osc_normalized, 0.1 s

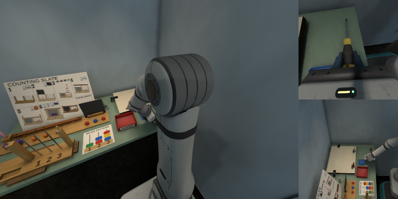R 405 -141 17, -3 -65 -76, -100 5 0, 33. Base. Camera 3 113 515, 74 -34 -58, -42 -91 0

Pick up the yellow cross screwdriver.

[0.002, 0.006, 0.111, -0.020, -0.174, -0.153, 0.99, 0.000, 0.000, 0.000]
